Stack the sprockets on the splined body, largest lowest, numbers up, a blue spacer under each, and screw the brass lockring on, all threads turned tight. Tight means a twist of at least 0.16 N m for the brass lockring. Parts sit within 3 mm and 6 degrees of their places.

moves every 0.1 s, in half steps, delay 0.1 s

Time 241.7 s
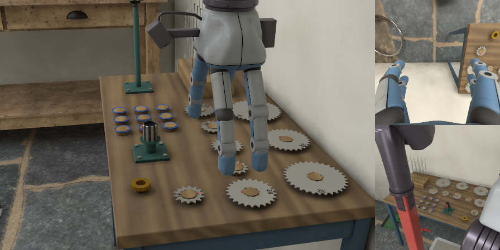C525 R508558376500600500478500598126t518426647i518574647m482574647r482426647e441428375

hold
B500503500
B500511500
B500523500
B501535500
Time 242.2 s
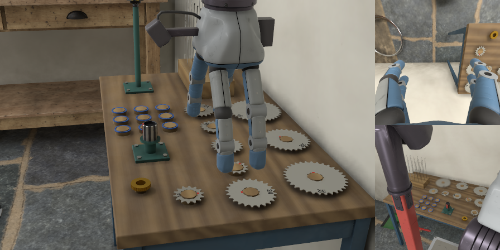C525 R507558380500600500478500598126t518426647i518574647m482574647r482426647e440428379

B501545500
B500554500
B500561500
B501567500
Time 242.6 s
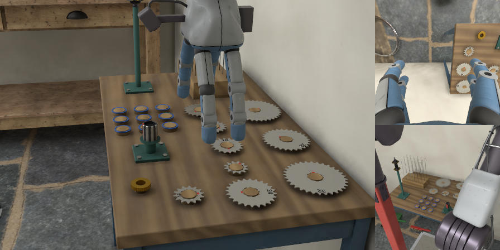C525 R503557397500600500478500598126t518426647i518574647m482574647r482426647e437428394

B501570500
B501571500
B501570500
B501568500
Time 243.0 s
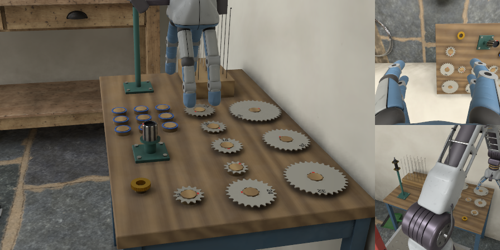C525 R497558429500600500478500598126t518426647i518574647m482574647r482426647e430428428

B501563500
B501556500
B500547500
B500538500
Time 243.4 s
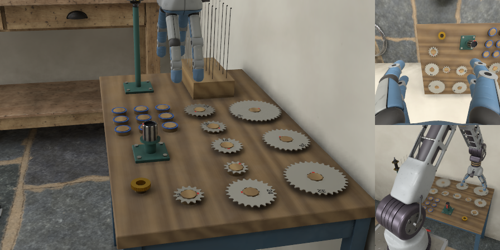C525 R493558450500600500478500598126t518426647i518574647m482574647r482426647e426428447

B501527500
B501515500
hold
hold
